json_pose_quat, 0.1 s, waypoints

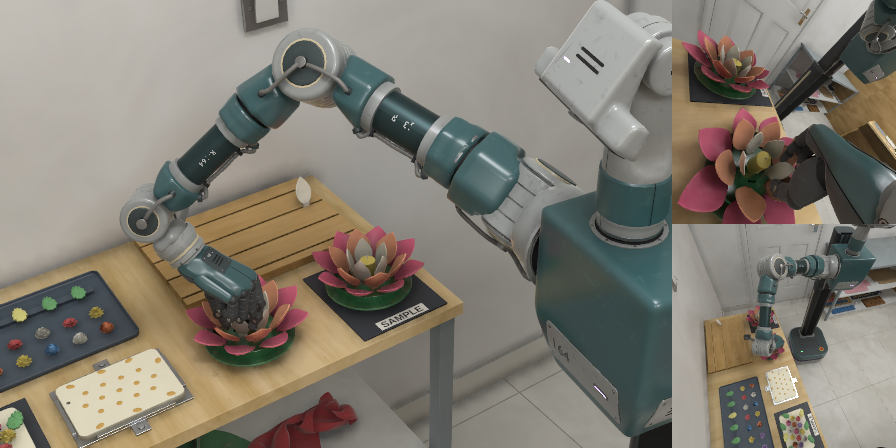R 371 -458 60, -2 5 -100, -78 63 5, 15, tips 15 26 124, 16 67 125, 7 45 64, -10 42 58, -22 41 52. Base. Camera 659 681 1035, -30 -76 -57, -91 40 -5
{"arm": {"position": [0.371, -0.458, 0.060], "rotation": [0.002, -0.432, 0.901, 0.028], "gripper": 0.015, "thumb": [0.015, 0.026, 0.124], "index": [0.016, 0.067, 0.125], "middle": [0.007, 0.045, 0.064], "ring": [-0.010, 0.042, 0.058], "little": [-0.022, 0.041, 0.052]}, "base": [0.000, 0.000, 0.000]}

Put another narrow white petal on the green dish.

{"arm": {"position": [0.371, -0.458, 0.059], "rotation": [-0.001, -0.436, 0.900, 0.029], "gripper": 0.000, "thumb": [0.015, 0.029, 0.123], "index": [0.016, 0.064, 0.124], "little": [-0.021, 0.040, 0.053]}}
